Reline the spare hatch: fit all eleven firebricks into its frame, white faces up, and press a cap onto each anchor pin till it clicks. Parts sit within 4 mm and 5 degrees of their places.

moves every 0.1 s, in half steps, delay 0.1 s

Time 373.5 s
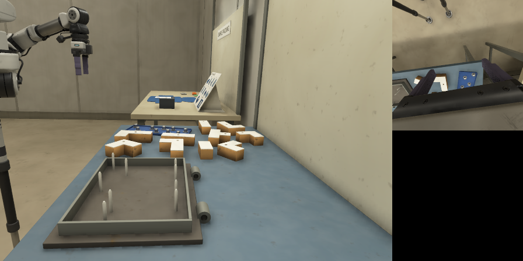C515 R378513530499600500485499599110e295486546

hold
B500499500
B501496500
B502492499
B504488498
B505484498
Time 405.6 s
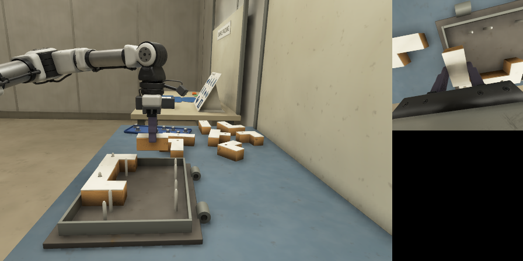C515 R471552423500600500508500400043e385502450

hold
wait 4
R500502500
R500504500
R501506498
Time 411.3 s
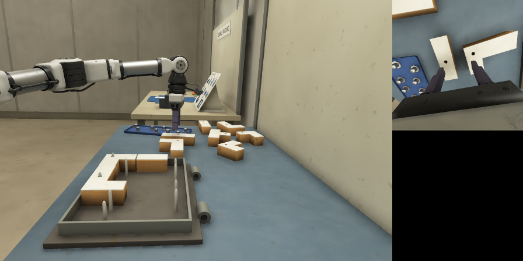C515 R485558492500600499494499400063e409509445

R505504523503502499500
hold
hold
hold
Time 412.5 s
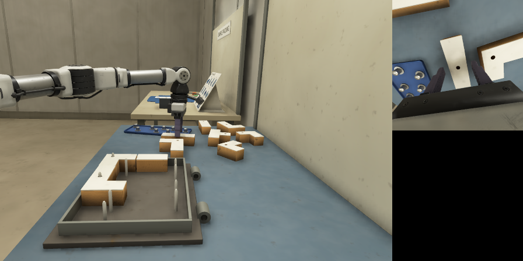C515 R486568495500600500493500400063e411515445

R501510498500500500460
R500504500
R500502500500500500460
R500500500500500500490
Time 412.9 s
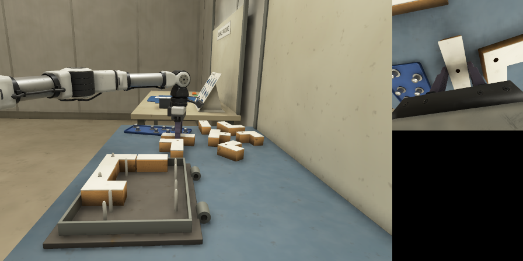C515 R486570495500600500493500400043e411515445

R500500500500500500490
R500500500500500500490
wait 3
R500478500
R500452500
R500422500
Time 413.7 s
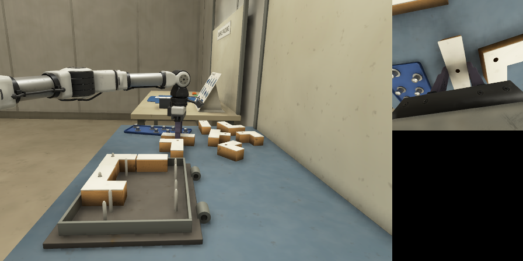C515 R486567495500600500493500400043e411513445

R499408490
R494418458
R487442420500498500500
R479468393500496500500
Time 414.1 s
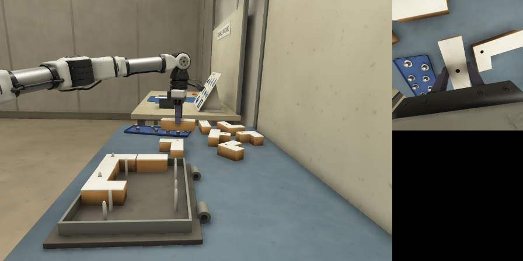C515 R485551489500600500493500400043e405505446

R479484381498496499500
R477494376498496499500
R478494374497496501500e450498509
R478496374497496501500e465500506
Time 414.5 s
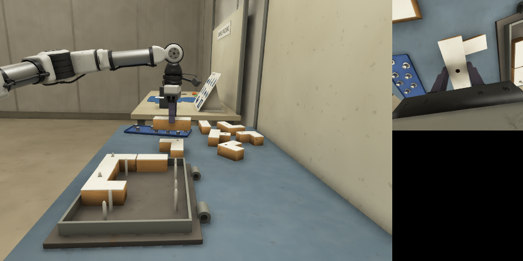C515 R480548465500600501496501400043e391503449

R480496375497496501500
R478498374
R478498374498496499500
R478500374498496499500
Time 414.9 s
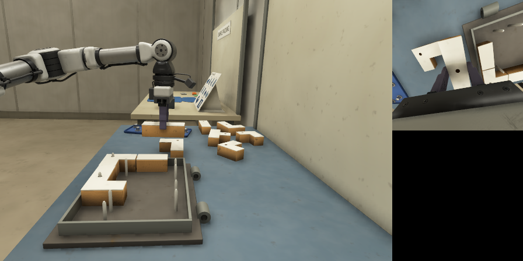C515 R475548439500600501499501400043e386501450

R478500374497496501500
R481500373497496501500
R480502375
R478502374498496499500
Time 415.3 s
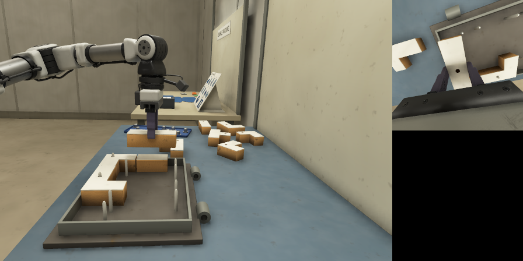C515 R471548413500600500502500400043e389498449

R478504374
R478504374500496500500
R479506372499496502500e565484481
R479506372497496501500
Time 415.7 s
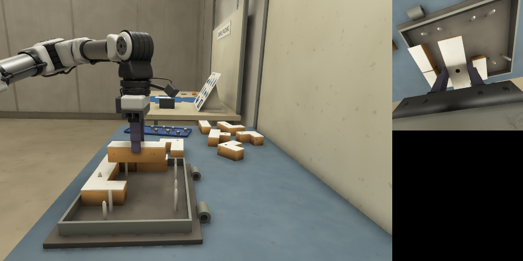C515 R465549387500600501505501400043e400494445

R479508377
R480506391498496499500
R483506406
R487504429
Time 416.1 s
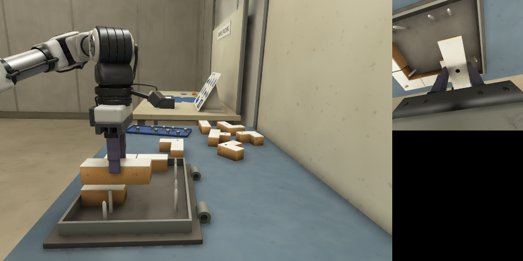C515 R461551361500600500508500400043e414490438

R490502451
R496500475
R500500491500498500500
hold
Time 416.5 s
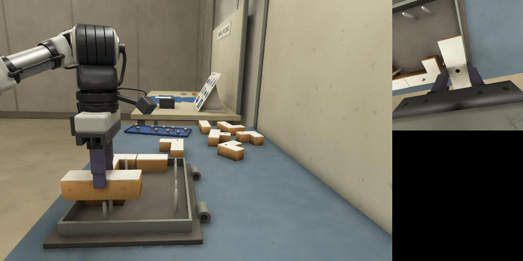C515 R459552354500600500508500400043e419488435

R500498500500500500500
hold
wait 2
R500500500
R499506502
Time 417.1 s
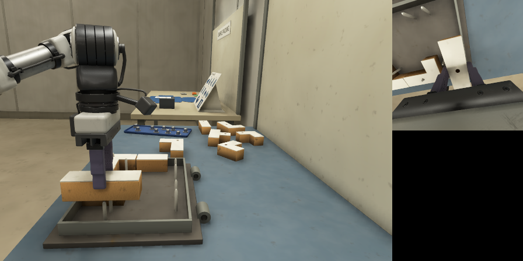C515 R459552354500600500508500400043e419488435

R497510501
R497510501
R497508501500502500500
R500508500
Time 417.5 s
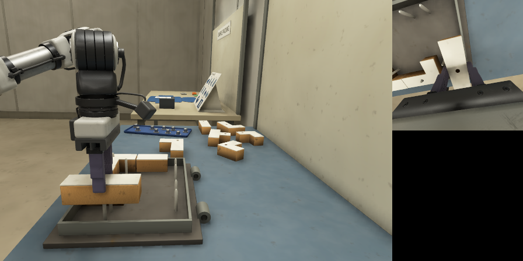C515 R459555354500600500507500400043e419489435

R500510500
R500510500
R500510500
R500508500
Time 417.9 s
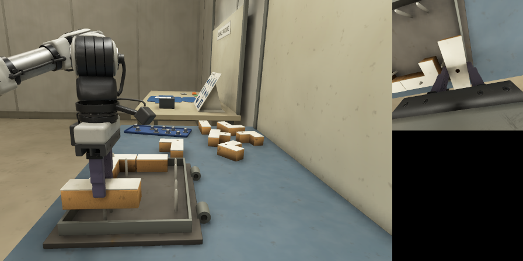C515 R459557354500600500507500400043e420490435

R500508500
R500508500
R500510500
R500510500
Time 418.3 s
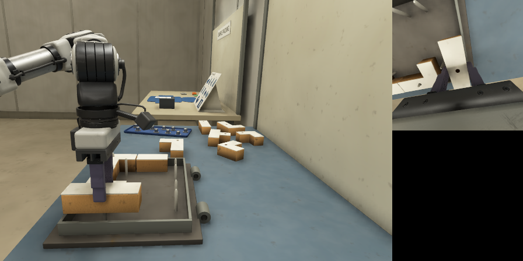C515 R459559354500600500507500400043e420491435

R498510499
R498508499
R500508500
R500510500
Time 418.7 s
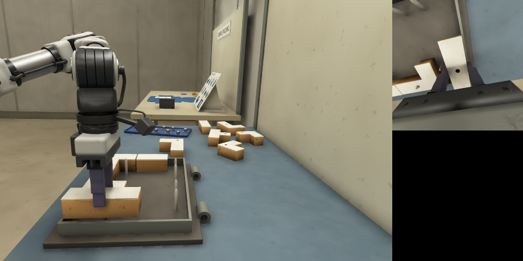C515 R459562354500600500507500400043e421492435

R500510500
R500508500
R500508500
R500510500
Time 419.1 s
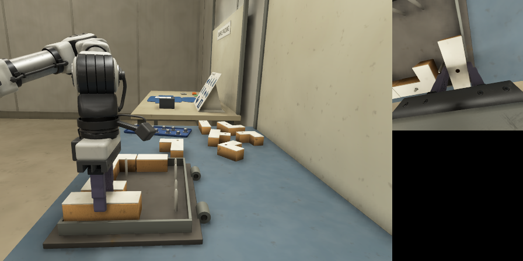C515 R459564354500600500507500400043e421493435

R500510500
R500508500
R498508499
R498510499
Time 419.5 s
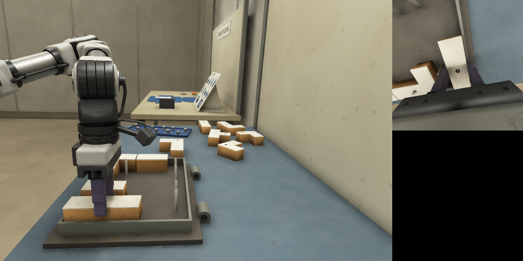C515 R459566354500600500507500400043e422494435

R500510500
R500508500
R500508500500500500510
R500504500500500500507
